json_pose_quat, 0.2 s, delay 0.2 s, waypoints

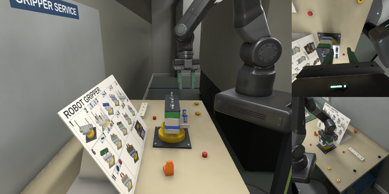R 240 241 980, -23 16 -96, -56 -83 0, 44. Base. Camera -294 848 1201, 77 -55 -32, -59 -81 -3
{"arm": {"position": [0.240, 0.241, 0.980], "rotation": [0.042, -0.947, 0.291, 0.132], "gripper": 0.044}, "base": [0.000, 0.000, 0.000]}

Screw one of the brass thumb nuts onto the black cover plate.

{"arm": {"position": [0.263, 0.156, 0.924], "rotation": [0.015, -0.971, 0.231, 0.061]}}
